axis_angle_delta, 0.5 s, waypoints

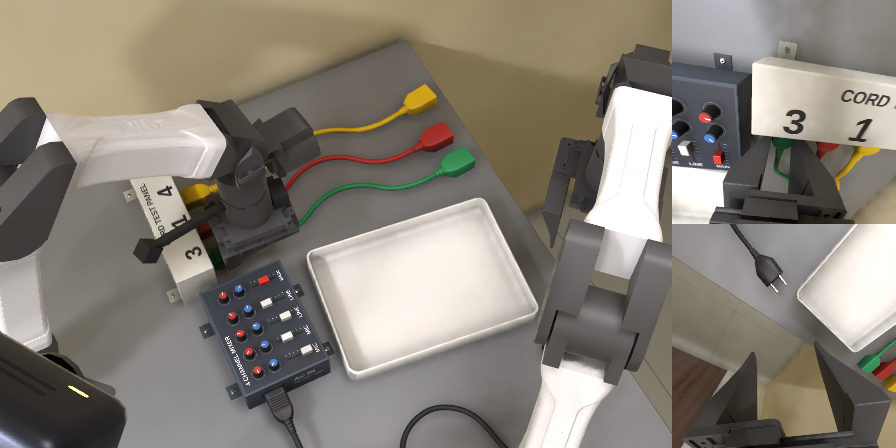R 400 -292 118, -1 2 -100, -3 100 2, 75. L 297 136 28, 3 -2 -100, 74 67 1, 25. Camera -198 -225 1120, 46 19 -87, 33 -94 -3

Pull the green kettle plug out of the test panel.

right position: 0.0 0.0 0.0
left position: 0.2 0.1 0.0; rotation: -0.02 -0.07 1.00 5.5; gripper: 1.5
